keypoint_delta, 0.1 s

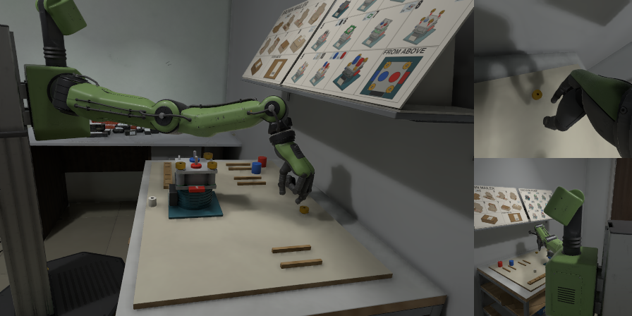R 162 307 693, -14 99 8, 75 16 -64, 19, tips 15 23 124, 15 71 126, 6 43 74, -10 40 66. Base. Camera 1193, 2 30 95, 100 -7 0

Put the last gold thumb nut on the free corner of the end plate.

R518508511521507483519499493t500499500i500500500m500500500r500500500 B500500500
